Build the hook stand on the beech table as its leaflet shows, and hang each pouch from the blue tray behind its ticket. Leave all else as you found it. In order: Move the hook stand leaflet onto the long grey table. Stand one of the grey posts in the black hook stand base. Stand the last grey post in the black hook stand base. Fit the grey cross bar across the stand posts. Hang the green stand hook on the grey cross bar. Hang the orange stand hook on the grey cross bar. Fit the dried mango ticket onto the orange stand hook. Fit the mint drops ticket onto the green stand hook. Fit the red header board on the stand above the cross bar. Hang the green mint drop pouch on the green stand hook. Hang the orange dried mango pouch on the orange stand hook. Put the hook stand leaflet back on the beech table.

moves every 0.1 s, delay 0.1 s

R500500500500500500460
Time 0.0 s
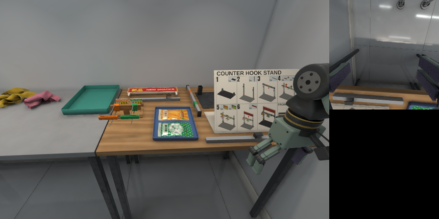C532 R576587317500600500401500486120e580547230 E492532

R497496504501498500460
R493491509502494501460
R488485516503487501460
R484481520504481502460
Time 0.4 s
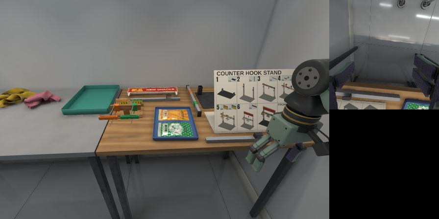C532 R573584321499600502403499477099e581547233 E492532

R479477525504476504460e502498527
R476475528503474505460e501497533
R473473530503472505500e499497538
R470474531504472505500e498499540
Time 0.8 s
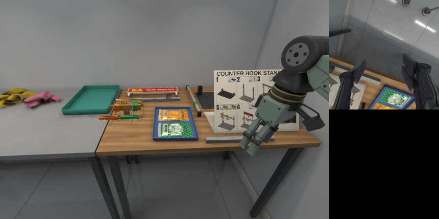C532 R565575330492600505415496448067e581547242 E492532

R469474531504474505500e496499540
R467474531505474505500e493496541
R466476530506474505500e492499539
R465477530507474505500e490499539
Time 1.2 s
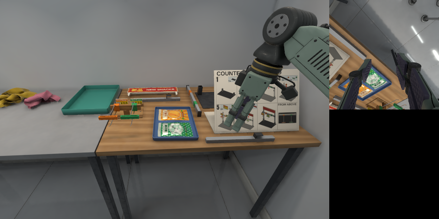C532 R552564343483598506441495419050e579546259 E492532

R463478530507474504500e487498540
R462479529507474504500e484496539
R462481527507475504500
R462482525507474504500
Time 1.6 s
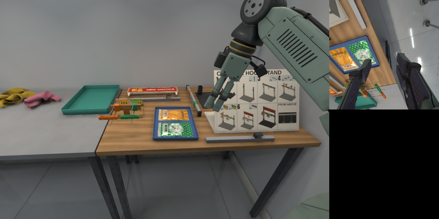C532 R536555355474596507476501403050e574545275 E492532

R460484524508474504500
R459486523508473505500e478500534
R457488522507473505500e474498536
R454489521505474506500e470499536
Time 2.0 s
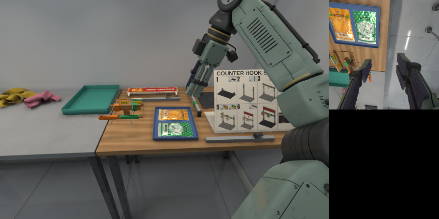C532 R520548365465594505514510402050e565544291 E492532

R449492519501479507500e466499536
R445495517496486507500e462499535
R440500512493492506500e462500533
R441506506491496504500e466503527
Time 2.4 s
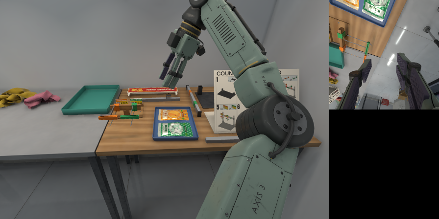C532 R498545372456590493539511409050e550544306 E492532

R444513497489498502500e473507522
R452518489487500500500e481510516
R462522481485501499500e490512512
R473522477484500498500
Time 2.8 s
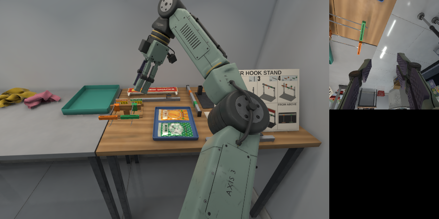C532 R476551370455586476541496409050e538546316 E492532

R483519477485500498500
R492514482488500498500e502509503
R497508489492500499500e502503500
R500503495
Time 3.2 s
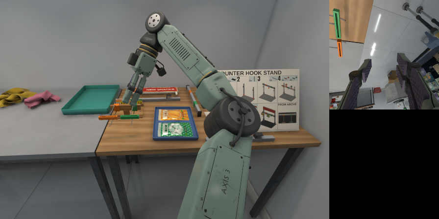C532 R469558362458582460540477411050e537551319 E492532

hold
hold
hold
R500497500
R500490500e500491500
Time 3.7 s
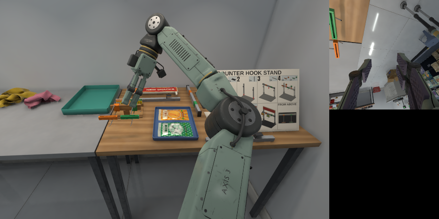C532 R469559361458581459540476412050e537551319 E492532

R500482500e500482500
R500475500e499476500
R500474500e498477500
R500476500e499478500
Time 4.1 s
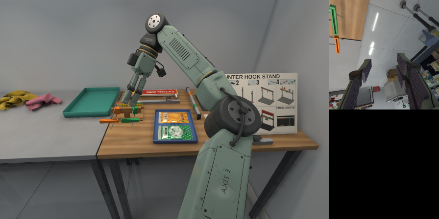C532 R469558361458581459540476412050e537551319 E492532

R500481500e501480500
R500489500e504485500
Re503492499
hold
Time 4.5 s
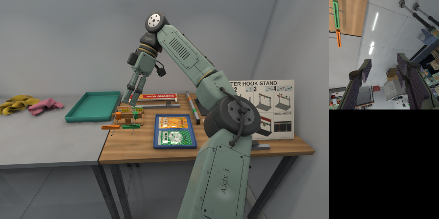C532 R469558361458581459541476412050e537551319 E492532

hold
hold
hold
R500500500 B502499499
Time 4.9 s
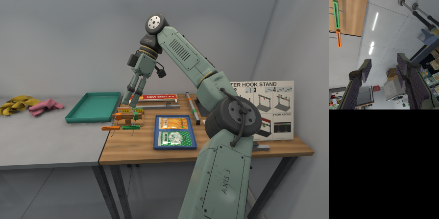C532 R469559361458581459540476412050e537551318 E492532

B507495495
B515489490
B523483484
B531477479
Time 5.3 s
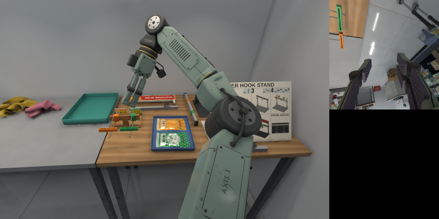C531 R469559361458581459540476412050e538551319 E492532

B539471474
B544467470
B549463467
B552460464
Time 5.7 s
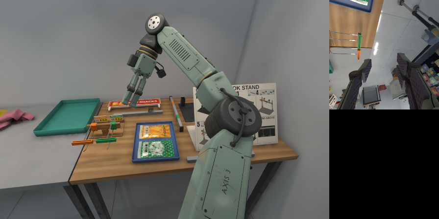C532 R469559361458581459540476412050e538551319 E492532

B555458462
B556457461
B558455460
B557456461
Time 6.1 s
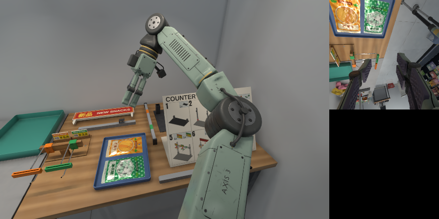C531 R469559361458581459540476412050e538551319 E492532

B555458462
B551461464
B546465468
B542469472
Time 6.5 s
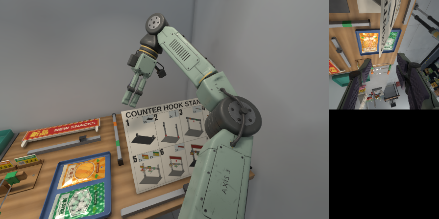C532 R469559361458581459540476412050e537551318 E492532

B536474476
B529478480
B522484485
B514490490
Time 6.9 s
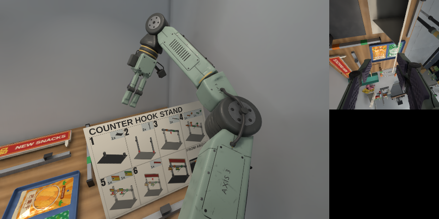C532 R469559361458581459541476412050e537551318 E492532

B506496496
hold
hold
hold
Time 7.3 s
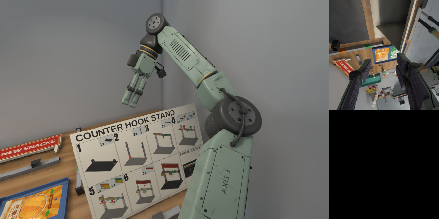C532 R469559361458581459541476412050e537551319 E492532

hold
hold
hold
R500504494496500499500
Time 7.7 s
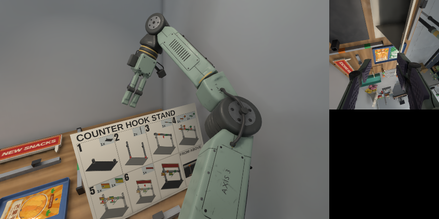C532 R469559361458581459540476412050e537551319 E492532

R500508487491500499500e505504499
R503512482487501498500e509503496
R506513479486501498500e512503494
R506512481488501498500e512506495
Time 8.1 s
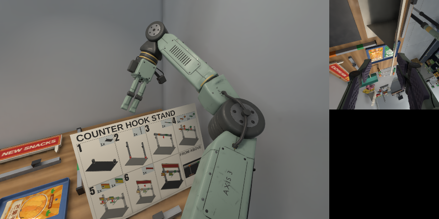C532 R470562355459576449539464415050e539552318 E492532

R504508486492500499500e508507498
R502505492495500499500e504504499
hold
hold
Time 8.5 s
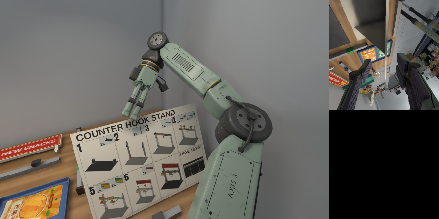C532 R471565350460570441538454420050e543554316 E492532

hold
R496505493498499500500
R492511487496499499500
R490515484
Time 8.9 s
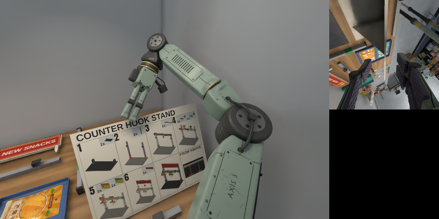C532 R470567348461569440539453421050e543555317 E492532

R491515485
R493514487499500500500
R494512489e506505498
R496508494e503502499
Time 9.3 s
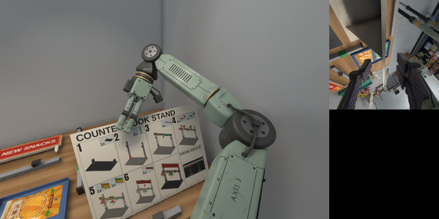C532 R467573342462568438538450422050e546559316 E492532

R498503497e501499499
hold
hold
R500499500500500500460
R500500500500500500460
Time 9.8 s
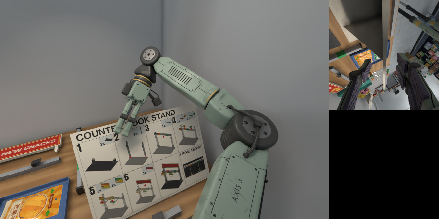C532 R466574341462568438538450422050e547559315 E492532

R500500500500500500460
R500500500500500500460
R500500500500500500461
hold
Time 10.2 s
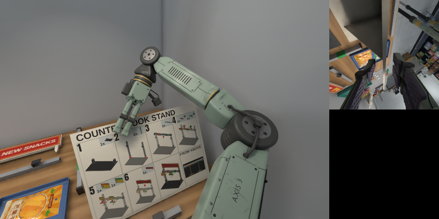C532 R466574341462568438538450422031e547559315 E492532

hold
hold
hold
hold
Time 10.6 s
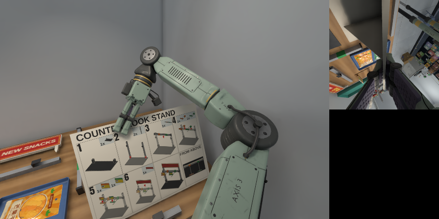C532 R466574341462568438538450422003e547559315 E492532

hold
hold
hold
hold
R499488498
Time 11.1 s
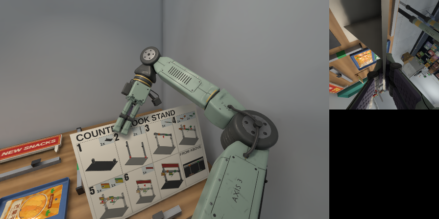C532 R466574341462568438538450422003e547559315 E492532

R497476496
R497471495e493483499
R497474496e493484499
R498484498
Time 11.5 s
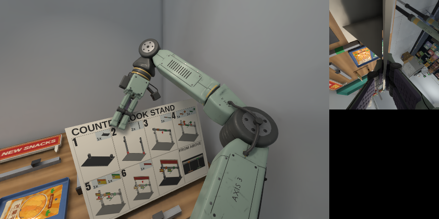C532 R465567340461568438538451422003e546555315 E492532

hold
hold
hold
R496490498
